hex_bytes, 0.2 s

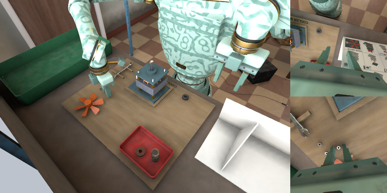R -180 530 480, 0 100 0, 57 0 -82, 24. L 234 364 359, 0 100 0, 76 0 -65, 52. Base. Camera 1375, -2 76 65, 100 3 0

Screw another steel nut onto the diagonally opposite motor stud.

7FB80080C800800800C86800800800800800800864800800800
